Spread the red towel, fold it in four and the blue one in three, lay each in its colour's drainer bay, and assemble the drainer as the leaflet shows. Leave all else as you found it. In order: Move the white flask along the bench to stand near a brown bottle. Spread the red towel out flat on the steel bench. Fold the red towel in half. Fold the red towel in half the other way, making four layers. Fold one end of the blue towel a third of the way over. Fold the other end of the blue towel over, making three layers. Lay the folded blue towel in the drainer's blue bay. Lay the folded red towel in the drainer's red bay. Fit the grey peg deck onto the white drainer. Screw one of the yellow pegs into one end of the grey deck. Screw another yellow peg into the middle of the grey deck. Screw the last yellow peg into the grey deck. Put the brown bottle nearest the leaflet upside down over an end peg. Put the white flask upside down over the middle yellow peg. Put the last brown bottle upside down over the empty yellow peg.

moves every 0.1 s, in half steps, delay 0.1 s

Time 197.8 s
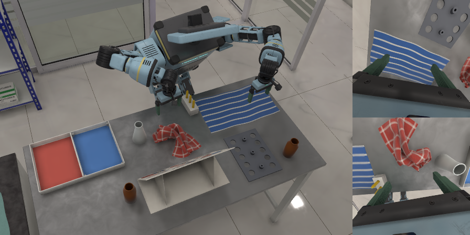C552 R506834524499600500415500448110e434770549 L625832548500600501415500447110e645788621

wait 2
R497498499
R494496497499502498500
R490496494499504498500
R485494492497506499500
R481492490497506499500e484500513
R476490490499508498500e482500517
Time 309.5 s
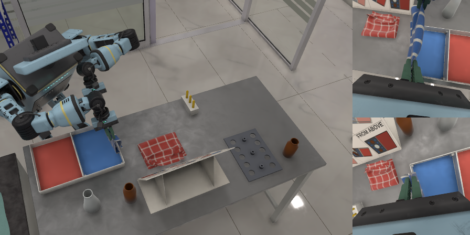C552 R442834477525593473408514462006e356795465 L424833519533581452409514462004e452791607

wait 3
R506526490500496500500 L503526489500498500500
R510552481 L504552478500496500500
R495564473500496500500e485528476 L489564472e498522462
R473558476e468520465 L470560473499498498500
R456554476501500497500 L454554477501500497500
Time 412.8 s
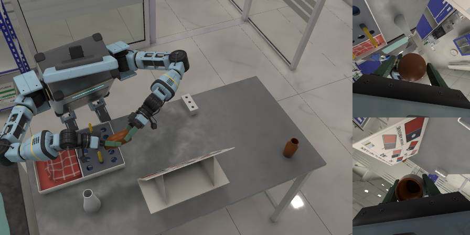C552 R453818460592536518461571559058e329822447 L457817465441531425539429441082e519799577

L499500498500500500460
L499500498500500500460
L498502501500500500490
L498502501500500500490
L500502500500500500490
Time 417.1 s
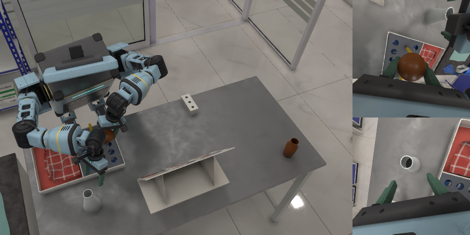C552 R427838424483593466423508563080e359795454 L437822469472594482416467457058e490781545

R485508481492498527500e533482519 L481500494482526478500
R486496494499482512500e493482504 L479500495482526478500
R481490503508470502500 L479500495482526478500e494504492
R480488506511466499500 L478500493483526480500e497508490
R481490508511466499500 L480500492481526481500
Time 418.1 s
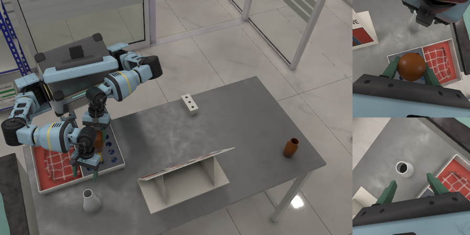C552 R417836425487592463403495522080e349791454 L426822466495590458400499510058e484778542

R469492532511466499500
R465494537511466499500
R457496543510466502500e438502499
R452498550510466502500e433502502
R448500559511468499500e434506503
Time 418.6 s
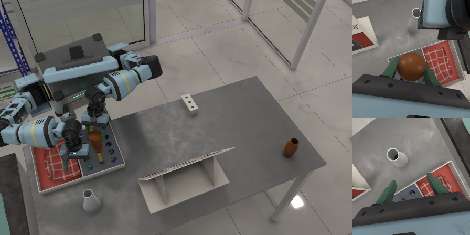C552 R407834435498595470401494490080e333791452 L426822465495590456401500512058e484778542

R445500568511468499500e432512504 L500500500
R442500569512466501500e434522503
R440502570512466501500e436522507
R440502570512466501500
R441500572512466501500
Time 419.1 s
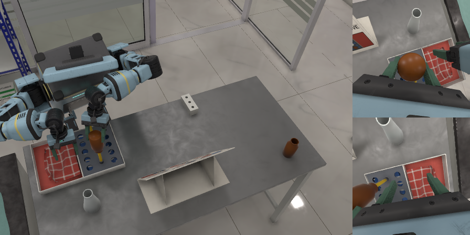C552 R392834453507598479409498459080e315795454 L426822465495590456401500512058e484778542

R455500556509474500500
R478502527504488500500
hold
R500500500
hold
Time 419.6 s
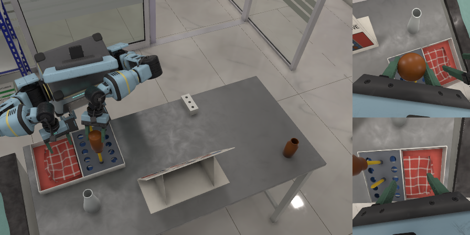C552 R384834462510598485416500445080e305798456 L426822465495590456401500512058e484778542

L499514498
L497538495
L499560494
L501570497
L502572499e508526489
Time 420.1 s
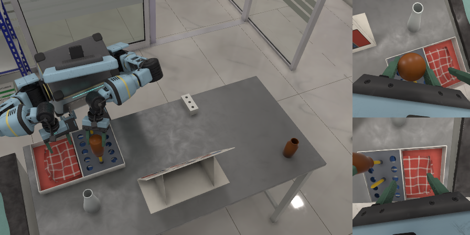C552 R384834462509598485416500446080e305798456 L425831464495590456401500512058e485781540

L500572500e506524490
R500500500 L500562500e503522489
L500546500
L500532500
L500530500
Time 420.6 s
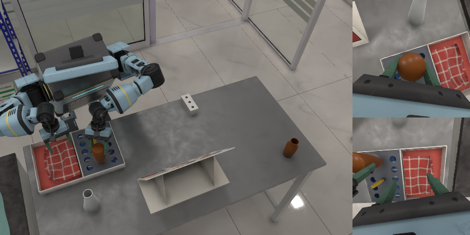C552 R384834462509598485416500446080e305798456 L425847464495590456401500512058e487787538

L500524500
hold
hold
hold
R528504467494504497500
R554510435487508493500e535496488 L498506501502500499524
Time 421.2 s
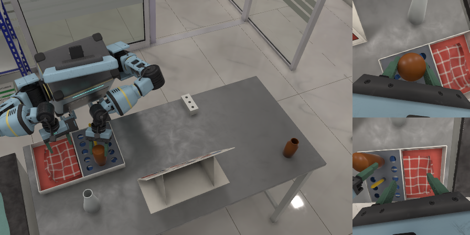C552 R384834462509598485416500446080e305798456 L425850464495590456401500512058e487789537

R565512422485508492500 L500504500
R565510422482508491500
R565510422481510490500
R565510422481510490500e544502488 L499492503
R565510422483510489500e544502490 L501462506
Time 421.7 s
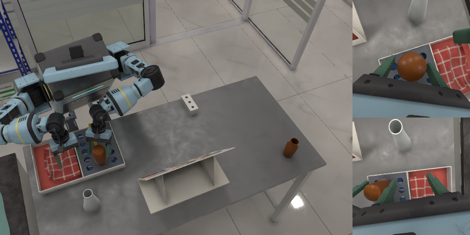C552 R400837443514595471412499452080e316798452 L425851464495590456401501512082e487789537

R563510423483510489500e547504491 L504432512
R563510423482510491500e552508491 L515424524501496502500
R560508430482508491500e548508493 L530432539504490503500
R539506454e530500497 L551452557507484501500
R516500483495502496500e509498500 L564470570510478502500
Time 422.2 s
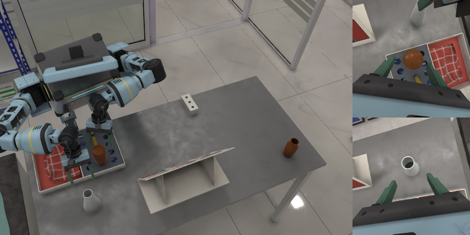C552 R416840423518588456408499460080e329800450 L429836469496590457400499508082e489782543

L572478575511476503500e556504559
R498500501 L574482576511476503500e557512560
L574488576511474503500e552510563
L575492578512474501500e551520561
L575496578512474501500e549526562
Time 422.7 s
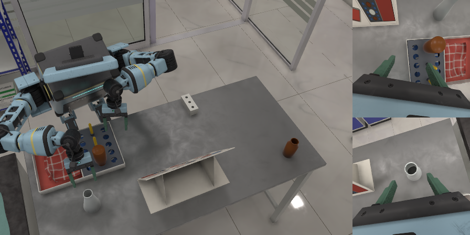C552 R418840421520587454408500461080e330799450 L447829489502594465401497487082e503781560

L575502578513474502500e546524570
L575508578511474503500e539518577
L575514578510476502500e534518581
L573518579512476501500
L573518577513474502500
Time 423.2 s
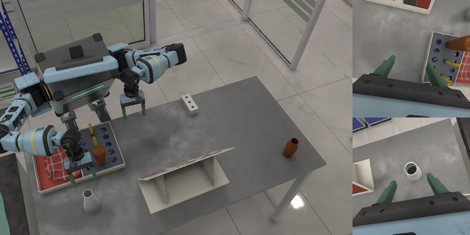C552 R418840421520587454408500461080e330800450 L468830510507597475407498464082e515787579

L573520577511474503500
L567520571510476502500
L542512546507486501500
hold
hold
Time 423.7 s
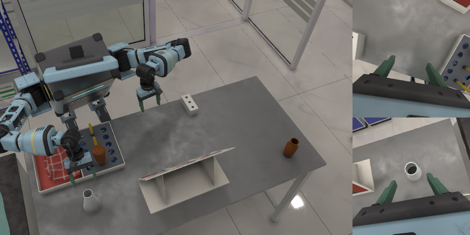C552 R418840421520587454408500461080e330800450 L485834528509598485416500446082e521796599

hold
hold
hold
R507520483500500500482
R510542468
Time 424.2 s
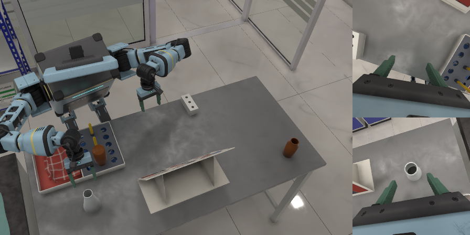C552 R418840421519587454408500461080e330800450 L485834528509598485416500446082e521796598

R511550465
R509542470
R510538476
R509538482
R505524488
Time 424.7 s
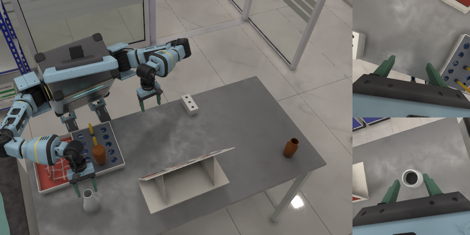C552 R421851413519587454408500461062e333806448 L485834528509598485416500446082e521796598

hold
hold
R501498502500500500460
R502500499500500500460
R502500499500500500460
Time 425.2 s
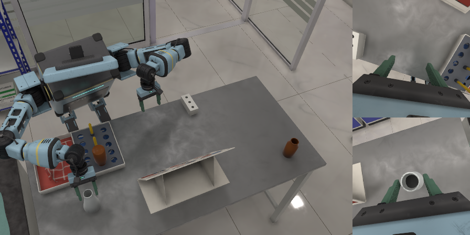C552 R421854412519587454408500461055e334807448 L485834528509598485416500446082e521796598

R500500500500500500460
R500500500500500500490
R500498500500500500490
R500498500500500500490
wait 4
R502464508504502495500e497482504 L496496484496492514528
R507432517510504490500e498468505 L492492468493484524500e501504497
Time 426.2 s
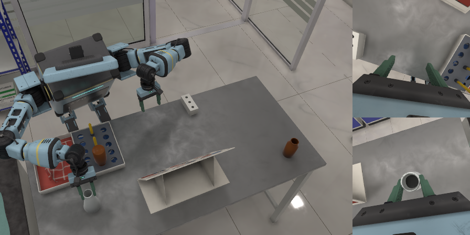C552 R421854412519587454408500461041e334807448 L485834528509598485416500446082e521796598

R512434527521508484500 L489488463491482530500e501502497
R518460534526510481500 L487488462491482530500
R519476535528510476500 L487490459489482531500
R519482535530510475500 L490488460489482531500
R517482536530510475500 L488486461489482531500
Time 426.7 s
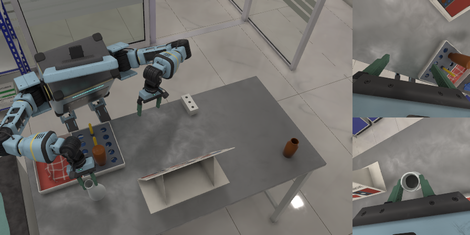C552 R425841419530590469407520470041e333803449 L482832518487597478429475434110e522797597

R520482537529512478500 L488486461491482530500
R520482537529512478500 L490488460491484530500
R520482537528510476500 L490486460489484531500
R519480535528510476500 L490486460490482532500
R517478536529510478500e484512499 L490486460489482531500
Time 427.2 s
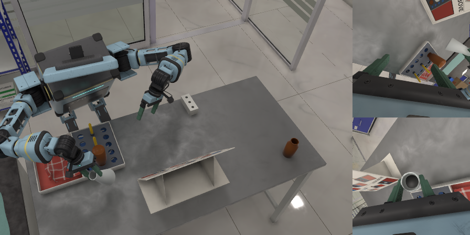C552 R431835430550586490413549491041e329807448 L478828506464586464453450427110e523802596

R519478535531510477500e484510499 L490486460491482530500e502508499
R519478535530510475500 L491484462491482530500
R519478535528512476500 L490484460489482531500
R519478535528512476500 L492486459489482531500
R519478535528510476500 L495484460489482531500
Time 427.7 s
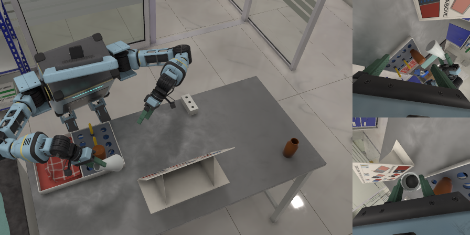C552 R435830438565575504425565512041e326810448 L476824497450572451480436426110e523804595

R520478533530510475500 L493482461489482531500
R518476534531510477500 L493484461491482530500
R518476534529510478500 L493484461491484530500
R517476532528512476500e483510502 L495484460489484531500
R517476532528512476500 L495484460489482531500
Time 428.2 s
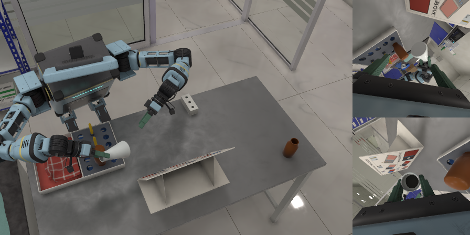C552 R441824447581557515442572538041e323816448 L474820486442551437511428431110e524809593

R517478532528510476500 L495484460491482530500
R516480530526508477500 L495486464493484529500
R509486518518506486500 L498490479494490519500
L501496493
R501498502
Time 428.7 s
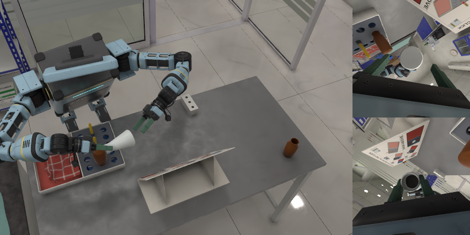C552 R445819455592536518461571559041e320819448 L473816476441532426538430440110e524813590

L500500500
hold
hold
L498500501
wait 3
Re500498500 L476504481e496486480
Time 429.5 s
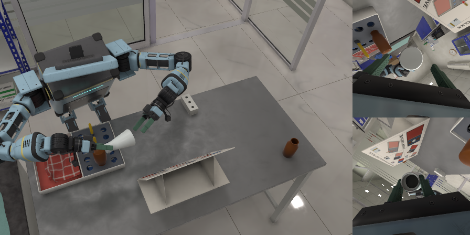C552 R445818455592536518461571559041e320819448 L473816476441531425538429440110e524813590

L455506463500498500489
L452510456
L461510460500500500500
R500500500 L470512464
L477512469
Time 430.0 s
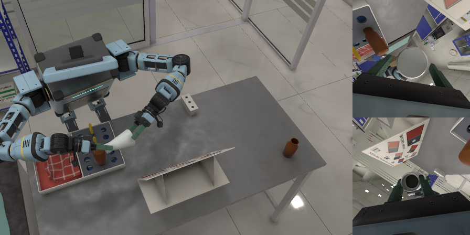C552 R445818455592536518461571559041e320818448 L463818467441531425539429441099e522809581

L485508481
hold
L500500500
L501500502500500500460
L500500500500500500460
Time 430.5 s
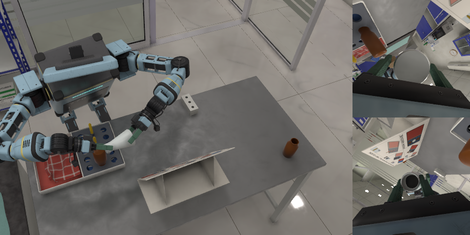C552 R445818455592536518461571559041e320819448 L460820464441531425539429441099e521809576

L500500500500500500460
L498500501500500500460
L498500501500500500490
L498500501500500500490
L497502499500500500490
hold
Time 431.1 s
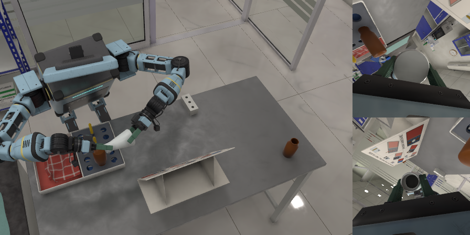C552 R445818455591536518460570559041e320819448 L460820464442531425539429441076e521809576

R502500499501502497500
hold
R502498499
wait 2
R502498499502502499534
L500500500
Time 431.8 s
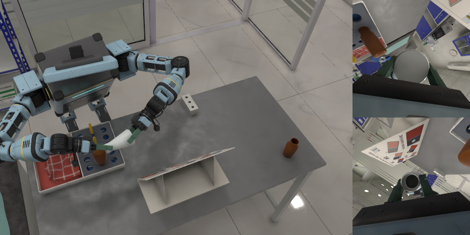C552 R445819455591536518460570559041e320819448 L460820464442531425539429441076e521809576

hold
hold
hold
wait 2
R497500499
R475496491498498501500 L508500507501500497500
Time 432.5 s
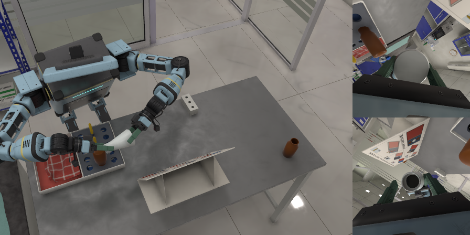C552 R445818455592535518461570560075e320819448 L460820464442531425539429441076e521809576

R434490478496496502500 L525498516503500496500
R414492478490492507500 L532496522508500489500
R422502489483486516500 L531494520516500478500e497462515
R441510504477482521500 L527492517520500469500e489444506
R454516511475480522500 L526492515522500468500e486444499
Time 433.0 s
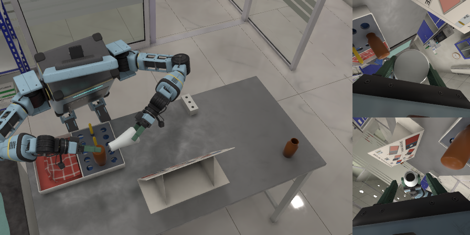C552 R430817451588542520454572552075e309820451 L466819467445540427532430437076e521806580

R460518514474478523500 L526494515522500468500e484448495
R461516512474478523500 L525492514520500469500
R461518512476480524500 L525492514520500469500
R461518512476480524500 L526490515522500468500
R462518513475480522500 L526490515522500468500
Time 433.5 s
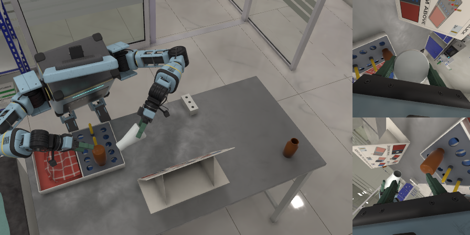C552 R418822454573564523432569525075e307816452 L473817471461567437512436424076e517793578

R461518512475480522500 L526490515520500469500e481470481
R461518512475480522500 L526490515520500469500e482480475
R462516509475480522500e501478502 L526488515522500468500e481482474
R462516509476480524500 L526488515522498468500e481484472
R460514510476480524500 L526486515520498469500e482488471
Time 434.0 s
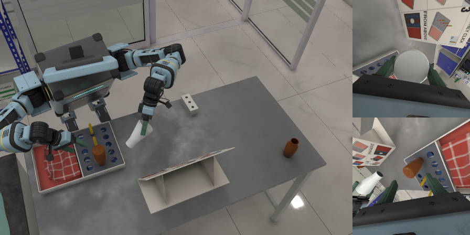C552 R407827458552584517416553494075e307811453 L481814476486588454494453412076e511784571

R460514510475480522500 L526488515520500469500e480484475
R460514510475480522500 L527488517522500468500e478480475
R459516508475480522500 L527486517522500468500e479486473
R461514507475480522500 L528484515520500469500e478484475
R461514507476480524500 L528486515520500469500
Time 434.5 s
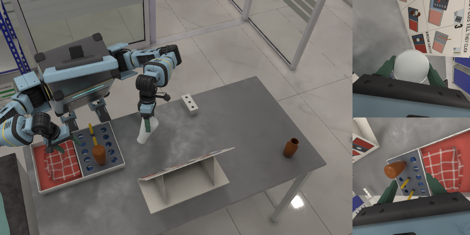C552 R396831460531595505411531467075e307807453 L489810481513595472484474405076e505780565

R462512509476480524500 L527484517521500466500
R462512509475480522500 L527484517521500466500
R461512507475480522500 L526480515520500469500
R469510505483484518500 L523484513515498476500
R485504501491492509500 L510492506507500487500
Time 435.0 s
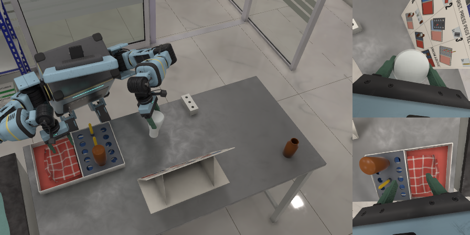C552 R386834462513599489414505449075e308805453 L495806484538592488479495402076e500775561

L503500501503500496500
hold
L500500500
B499500498
B498503493
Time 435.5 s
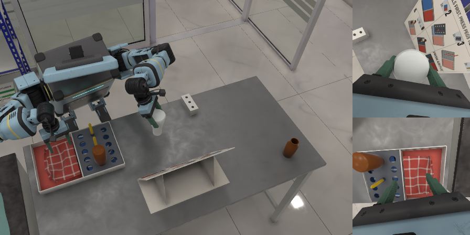C552 R384834462509598485416500446075e308805453 L497805485543590491480500402076e498774560

B496507486
B494511479
B491515471
B489519464
B488522457
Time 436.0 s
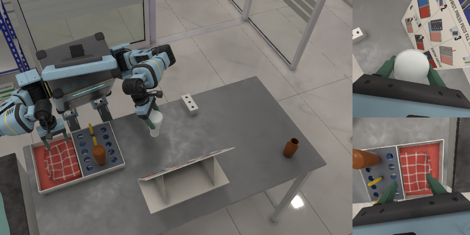C552 R379834466508599485413500451075e302805462 L493805482542590489474500404076e499774558

B487525451
B485528445
B484530439
B483533434
B482535431
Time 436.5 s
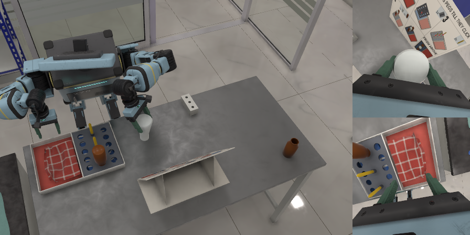C552 R366834482506598484405500468075e290805493 L480805476539590481456500410076e501774548

B480537428
B480539425
B480540422
B480541421
B479541420
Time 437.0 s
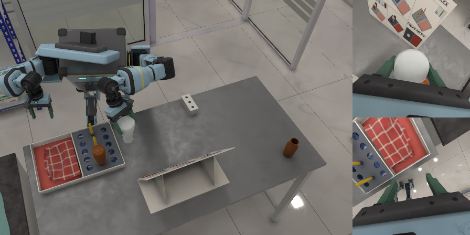C552 R352834508501598483400500495075e282805539 L461805472533590471433500426076e500774535

B479541421
B479540422
B480539423
B481538425
B481537428
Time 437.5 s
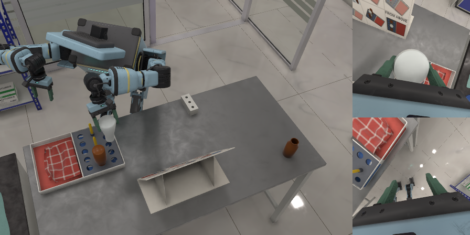C552 R346834539496598483403500525075e287805589 L439805473523590462414500448076e495774522

B482535432
B483532436
B484530441
B485527447
B487524453
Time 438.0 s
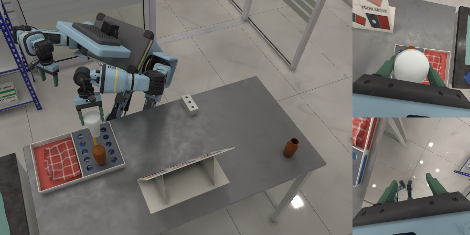C552 R348834566492598485412500548075e304805629 L422805478513590458404500471076e488774512

B489521459
B490517465
B492513472
B494510480
B497506488
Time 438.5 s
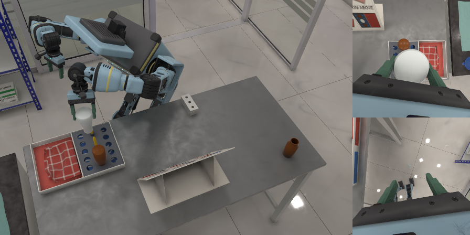C552 R352834581489598486420500560075e318805650 L412805483506590457401500486076e483774508

hold
hold
hold
hold
hold
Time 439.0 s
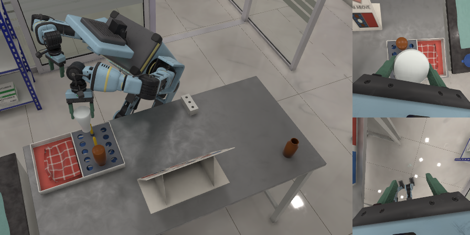C552 R353834583489599486421500562075e320805652 L411805484505590456401500488076e482774507

hold
hold
L513524502500498500500
L527548504
L533560503500498500500
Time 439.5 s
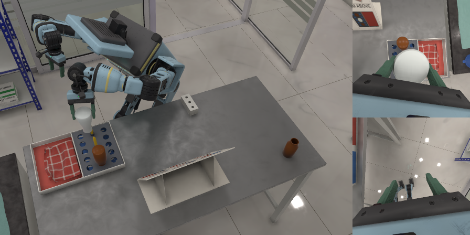C552 R353834583489598486421500562075e320805653 L413809485506590456401500487076e484775506

L531554504
L518534504502498499500
hold
L500500500
hold
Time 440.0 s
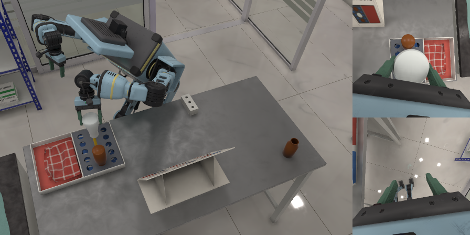C552 R353834583489598486421500562075e320805653 L418818485506590457401500486076e490780502

hold
hold
hold
L501498497
hold
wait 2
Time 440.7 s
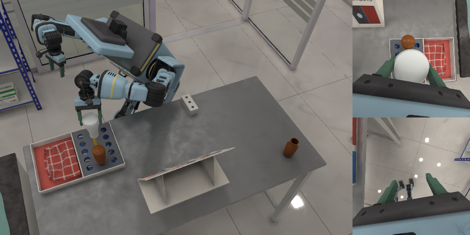C552 R353834583489598486421500562075e320805653 L418818485506590457401500486076e490780502

L496524500
L493550499e498514492
L496570500e501520488
L498574501
L500578500
